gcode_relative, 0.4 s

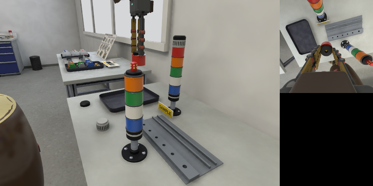R 578 -147 327, 1 1 -100, -56 -83 -1, 43. Camera 93 -549 405, 71 58 -39, 63 -77 1

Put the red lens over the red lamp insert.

G91 G1 X-66.9 Y-48.9 Z48.2 A0.0 B0.0 C0.0 S34.0
